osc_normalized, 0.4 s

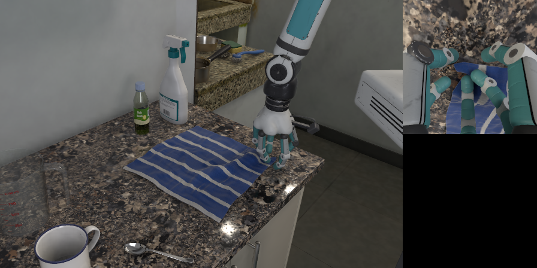R 281 341 22, 0 1 -100, -2 100 1, 21, tips 0 -37 147, 36 -12 147, 8 5 146, -8 4 146, -36 -12 146. Camera -525 635 583, 85 -12 -51, -11 -99 4

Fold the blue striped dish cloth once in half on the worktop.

[-0.003, 0.035, 0.146, -0.002, 0.001, 0.071, 0.92, 0.000, 0.000, 0.000, 0.000, 0.000, 0.000, 0.000, 0.000, 0.000, 0.000, 0.000, 0.000, 0.000, 0.000, 0.000]
